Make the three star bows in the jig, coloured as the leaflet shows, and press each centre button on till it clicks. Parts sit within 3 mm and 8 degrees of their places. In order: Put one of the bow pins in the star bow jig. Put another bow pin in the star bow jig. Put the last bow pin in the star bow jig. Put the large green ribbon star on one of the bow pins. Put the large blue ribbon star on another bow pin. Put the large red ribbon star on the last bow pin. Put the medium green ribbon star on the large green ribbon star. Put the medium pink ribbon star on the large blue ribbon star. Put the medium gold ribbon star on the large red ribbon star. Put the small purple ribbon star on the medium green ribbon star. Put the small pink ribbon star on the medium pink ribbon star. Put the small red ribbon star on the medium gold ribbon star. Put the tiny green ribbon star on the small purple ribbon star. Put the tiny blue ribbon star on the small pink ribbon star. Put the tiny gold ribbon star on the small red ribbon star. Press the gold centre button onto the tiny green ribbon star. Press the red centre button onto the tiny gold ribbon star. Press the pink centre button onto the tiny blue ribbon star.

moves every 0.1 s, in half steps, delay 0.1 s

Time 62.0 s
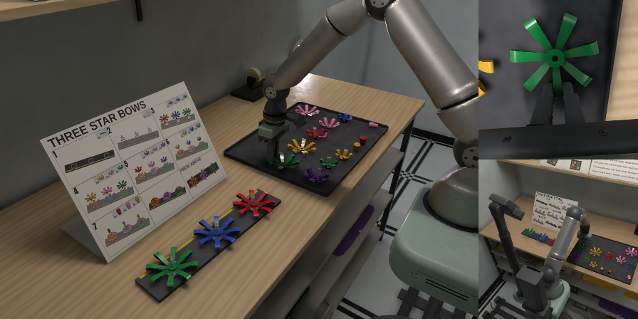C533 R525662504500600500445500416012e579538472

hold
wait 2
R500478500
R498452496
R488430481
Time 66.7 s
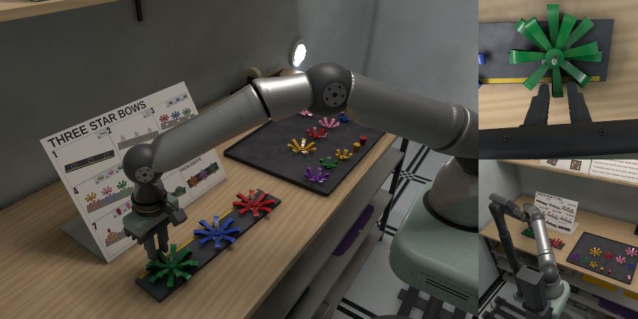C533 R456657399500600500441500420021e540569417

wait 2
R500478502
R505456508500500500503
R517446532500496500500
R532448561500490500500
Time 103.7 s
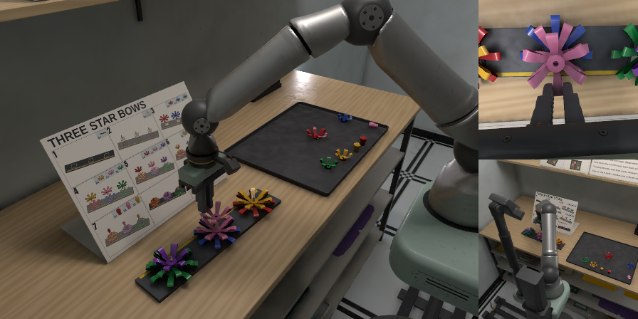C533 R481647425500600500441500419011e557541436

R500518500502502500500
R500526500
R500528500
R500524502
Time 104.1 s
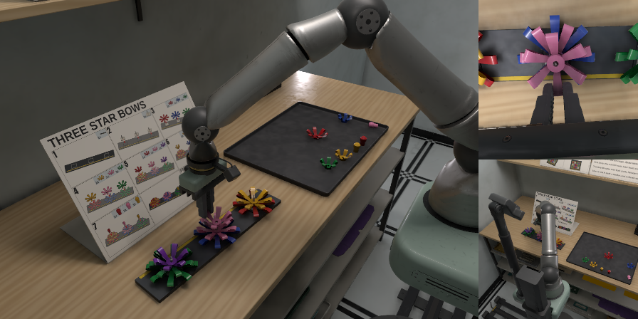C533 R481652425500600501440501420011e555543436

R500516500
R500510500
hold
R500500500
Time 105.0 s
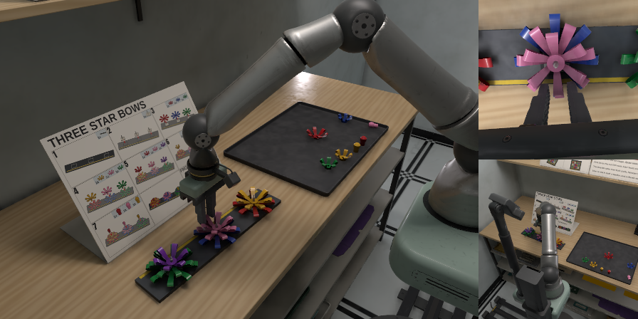C533 R481654425500600501440501420021e554544436

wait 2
R502478504
R507456511500500500503
R526454540500498500500
R543464570
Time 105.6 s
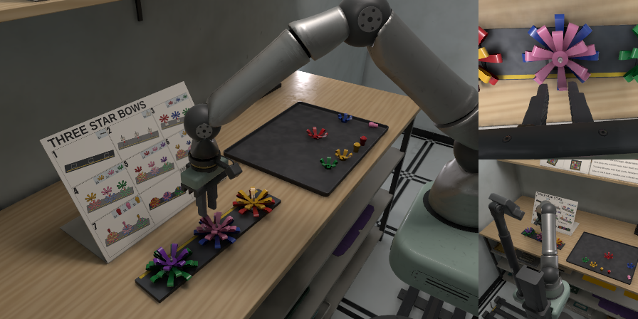C533 R483647429500600501441501419024e559539437

R553476587498498500500
R555486591498496500500
R558494593500494498500
R558498593502494500500
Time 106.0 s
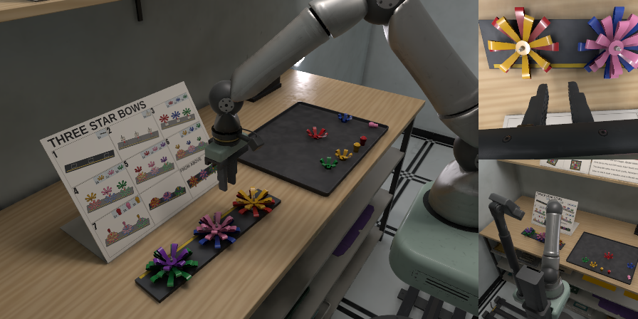C533 R496643449500600500443500418024e569532446

R557500591500494500500
R558500593500494500500
R558500593500496498500e538490542
R557500591500494498500e538494542
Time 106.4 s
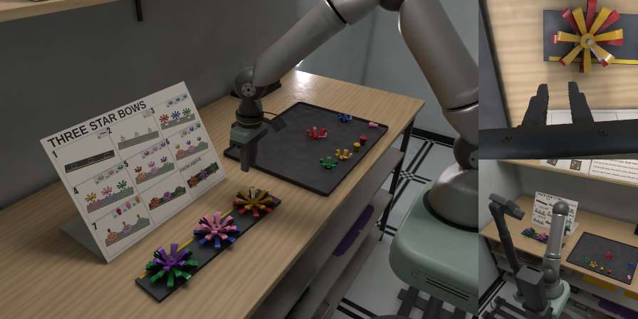C533 R509643469500600500447500415024e579528455

R556500593500494500500
R558500593500494500500
R558500593502494500500
R557500591502494500500
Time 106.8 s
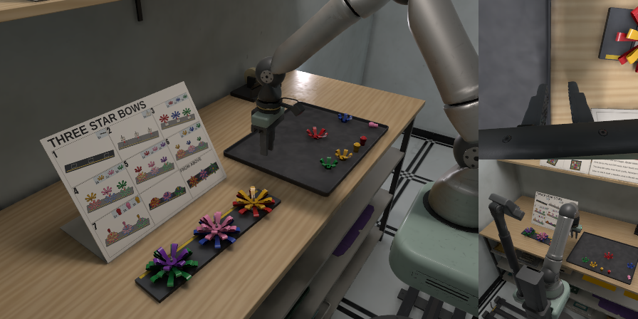C533 R522643490500600500451500413024e587527463

R557500591500494500500
R558500593500494500500
R556502593500494500500
R556500593500494500500
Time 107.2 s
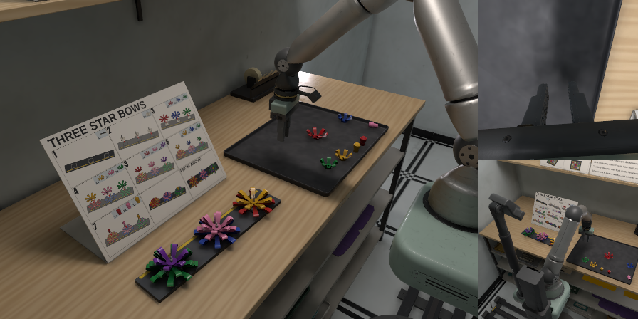C533 R536643510500600500456500410024e594528471

R558500593500494498500
R558502593500494500500
R557508591500496500500
R557512591502496500500e529524547
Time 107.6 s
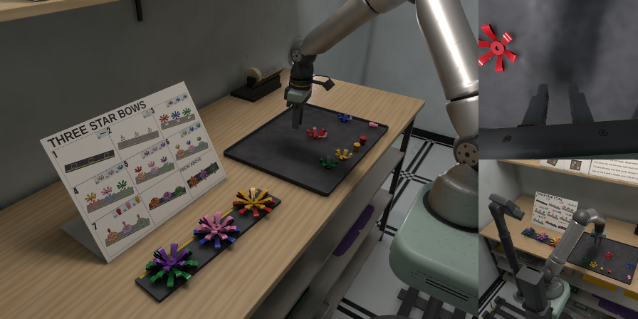C533 R549644530500600499459499409024e601532480

R550524581502496500500
R543536570500496500500
R527540544
R512536519
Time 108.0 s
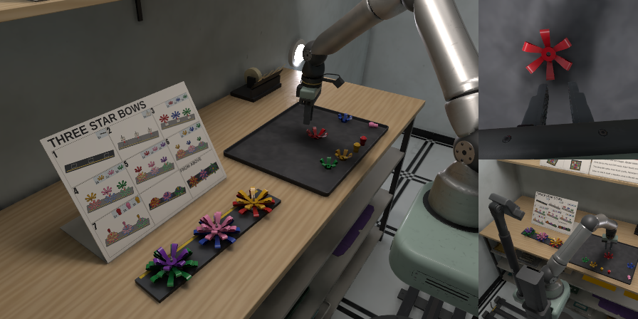C533 R559651545500600499462499408024e605538489

R503522506
hold
hold
hold
R500514498
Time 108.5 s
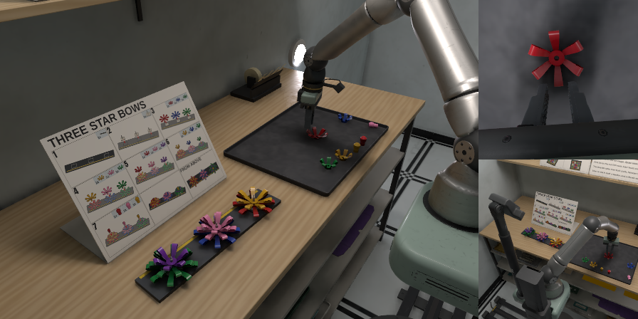C533 R559654546500600500462500408024e604540490

R500528498
R500530500
R500524500
R500514498
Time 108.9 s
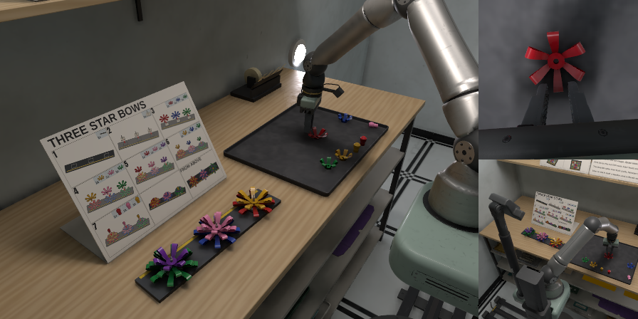C533 R559659546500600500462500408024e603543493

hold
hold
R500498500502500500482
hold
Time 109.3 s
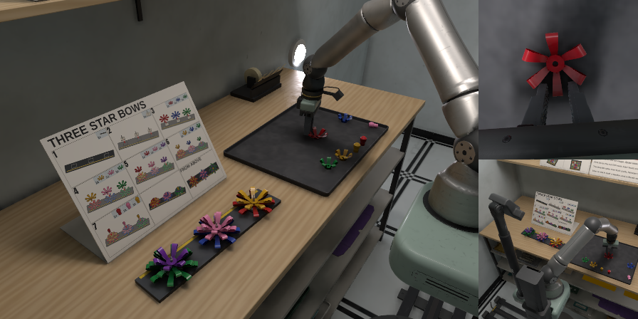C533 R559660545500600500462500408021e603543492

R500500500
hold
hold
hold
R500478500
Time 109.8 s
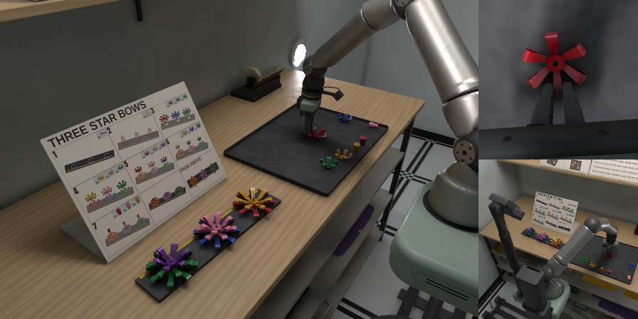C533 R559660545500600501462501408011e603542492

R498454498
R490434483500502500500
R478424464
R466434441498504500500
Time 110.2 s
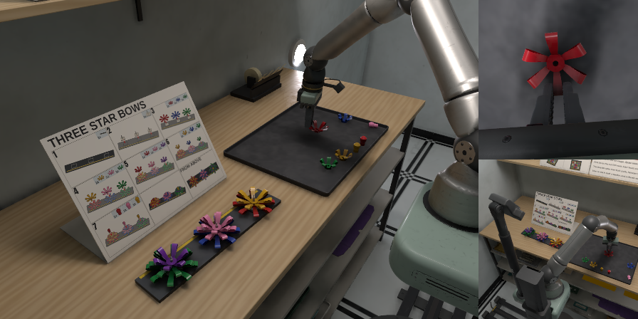C533 R557649543500600501461501408011e604535485

R456454424498506500500
R451476415500506498500
R449488411500506498500
R449496411500506500500
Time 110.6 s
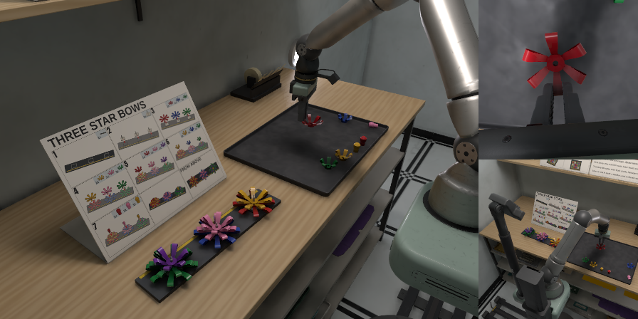C533 R547640526501600501457501410011e600528474

R449498411500506500500
R448500409498506500500
R448500409498508500500
R448500409500508500500
